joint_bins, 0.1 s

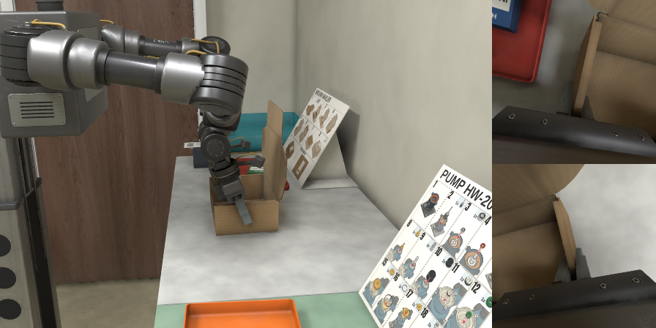R joints 83 16 -114 107 -67 -34 -2, 502 -124 46, 35 0 -94, 2 -100 1, 9. L joints 84 12 -121 105 -60 -32 3, 491 116 21, 32 0 -95, 3 -100 0, 9. Torso joints 781. Base. Camera 402 -1291 536, 8 96 -28, 100 -9 -2

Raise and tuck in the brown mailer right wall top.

127 128 128 127 129 128 127 21 128 128 128 128 128 128 128 0 128 128 128 128
